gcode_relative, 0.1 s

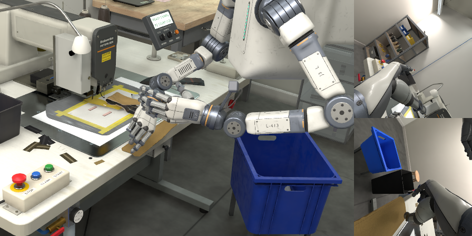R 375 -49 24, 54 7 -84, 4 99 10, 32, tips 15 14 125, 15 77 125, 7 44 74, -10 40 66, -21 39 59. L 329 95 281, 42 -90 13, -90 -43 -4, 96, tips 15 12 123, 21 -106 124, 4 -106 125, -13 -107 122, -28 -104 102. Camera 583 1324 813, -22 -87 -44, -98 20 9

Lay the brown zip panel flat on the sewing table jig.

T1 G91 G1 X0.0 Y0.0 Z0.0 A0.0 B0.0 C0.0 S37.0
